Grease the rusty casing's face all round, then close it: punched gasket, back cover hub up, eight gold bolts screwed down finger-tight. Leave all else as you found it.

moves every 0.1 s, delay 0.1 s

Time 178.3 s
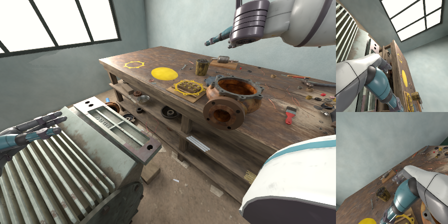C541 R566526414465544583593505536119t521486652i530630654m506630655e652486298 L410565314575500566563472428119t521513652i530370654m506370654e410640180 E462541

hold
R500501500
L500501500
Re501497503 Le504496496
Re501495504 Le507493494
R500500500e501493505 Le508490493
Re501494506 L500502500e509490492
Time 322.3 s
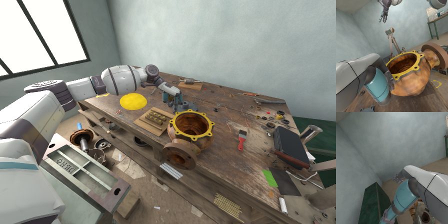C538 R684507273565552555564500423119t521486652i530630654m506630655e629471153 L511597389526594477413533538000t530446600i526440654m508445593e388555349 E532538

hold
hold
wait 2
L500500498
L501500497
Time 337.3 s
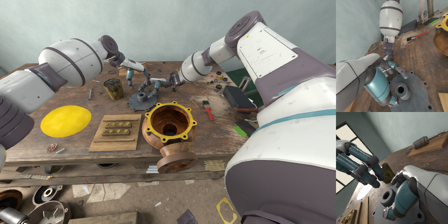C548 R461625411435537434429500571084t521505653i530610654m506610654e572530372 L454604405500600500414500450074t521489653i530395655m506395654e404546288 E462548

R489507488 L499523501
R493504492 L500522501e503509501
R497502497 L500520501
L501519500
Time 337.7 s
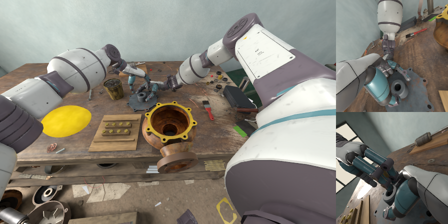C548 R458627408434537434429500571084t521505653i530610654m506610654e571531372 L454613406500600500414500450074t521489653i530395655m506395654e405551288 E462548

L500519499
L500519500
L500519500
L501519500
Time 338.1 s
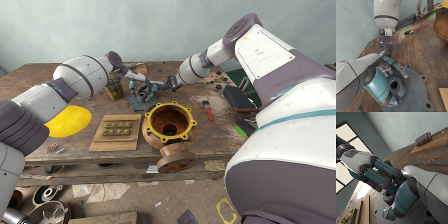C548 R458627408435537434429500571084t521505653i530610654m506610654e571531372 L453621406500600500414500450074t521489653i530395655m506395654e406556288 E462548

L501519500
L500518500e503507501
L500515501
L499508501
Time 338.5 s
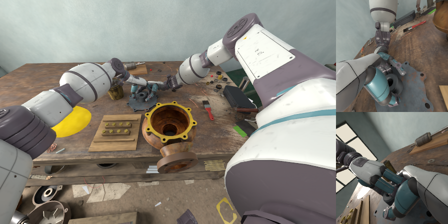C548 R458627408435537434429500571084t521505653i530610654m506610654e571531372 L454628406500600500414500450074t521489653i530395655m506395654e407559288 E462548

L500504500
hold
hold
hold
Rt500504500i500496500m500497500 Lt500496500i500503500m500503500
